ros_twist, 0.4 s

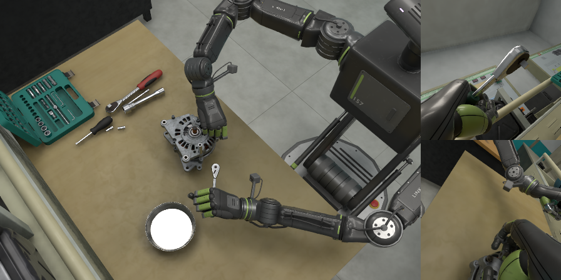R 437 -297 854, 2 -1 -100, 29 96 0, 17, tips 17 25 106, 18 69 108, 6 44 74, -10 41 65, -22 39 59. L 665 -146 913, 74 -58 -34, -21 28 -94, 0, tips 26 -67 106, 21 -44 62, 5 -40 64, -10 -36 59, -18 -33 50. Camera 855 181 1968, -30 -37 -88, -76 65 -1

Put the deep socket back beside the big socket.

right_twist: {linear: {x: 0.000, y: 0.000, z: 0.048}, angular: {x: 0.00, y: 0.00, z: 0.00}}
right_gripper: {position: 0.014}
right_thumb: {thumb_x: 0.000, thumb_y: 0.000, thumb_z: 0.000}
right_index: {index_x: 0.000, index_y: 0.000, index_z: 0.000}
right_middle: {middle_x: 0.000, middle_y: 0.000, middle_z: 0.000}
right_ring: {ring_x: 0.000, ring_y: 0.000, ring_z: 0.000}
right_little: {little_x: 0.000, little_y: 0.000, little_z: 0.000}
left_twist: {linear: {x: 0.000, y: 0.000, z: 0.000}, angular: {x: 0.00, y: 0.00, z: 0.00}}
left_gripper: {position: 0.000}
left_thumb: {thumb_x: 0.000, thumb_y: 0.000, thumb_z: 0.000}
left_index: {index_x: 0.000, index_y: 0.000, index_z: 0.000}
left_middle: {middle_x: 0.000, middle_y: 0.000, middle_z: 0.000}
left_ring: {ring_x: 0.000, ring_y: 0.000, ring_z: 0.000}
left_little: {little_x: 0.000, little_y: 0.000, little_z: 0.000}
